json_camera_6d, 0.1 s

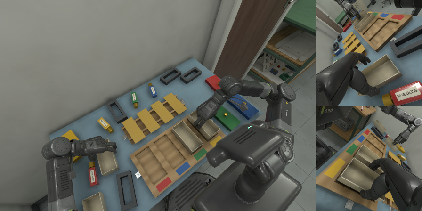R 236 83 791, 1 54 84, -81 49 -31, 68, tips 16 6 124, 24 89 125, 6 90 126, -10 42 57, -22 42 52. L -253 228 720, 1 54 84, -90 37 -23, 84, tips 15 2 124, 24 -96 125, 6 -96 125, -10 -40 66, -21 -39 59. Base. Camera 1586, -1 -54 -84
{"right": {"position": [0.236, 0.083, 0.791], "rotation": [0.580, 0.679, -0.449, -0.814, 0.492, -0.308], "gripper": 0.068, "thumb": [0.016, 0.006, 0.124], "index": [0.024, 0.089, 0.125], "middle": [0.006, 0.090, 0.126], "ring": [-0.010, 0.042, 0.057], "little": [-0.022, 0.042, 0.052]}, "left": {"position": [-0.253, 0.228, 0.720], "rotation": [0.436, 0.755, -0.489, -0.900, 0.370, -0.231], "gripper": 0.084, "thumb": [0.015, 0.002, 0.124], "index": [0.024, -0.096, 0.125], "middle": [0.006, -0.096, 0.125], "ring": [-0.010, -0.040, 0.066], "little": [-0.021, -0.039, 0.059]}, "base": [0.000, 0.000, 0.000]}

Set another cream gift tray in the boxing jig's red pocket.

{"right": {"position": [0.237, 0.086, 0.795], "rotation": [0.580, 0.682, -0.446, -0.814, 0.486, -0.317], "gripper": 0.054, "thumb": [0.016, 0.013, 0.124], "index": [0.024, 0.085, 0.126], "middle": [0.006, 0.085, 0.125], "ring": [-0.011, 0.042, 0.057], "little": [-0.021, 0.041, 0.053]}, "left": {"position": [-0.252, 0.235, 0.730], "rotation": [0.436, 0.754, -0.492, -0.900, 0.375, -0.224], "gripper": 0.078, "thumb": [0.015, -0.003, 0.124], "index": [0.024, -0.092, 0.125], "middle": [0.006, -0.093, 0.125], "ring": [-0.010, -0.040, 0.066], "little": [-0.021, -0.039, 0.059]}, "base": [0.000, 0.000, 0.000]}
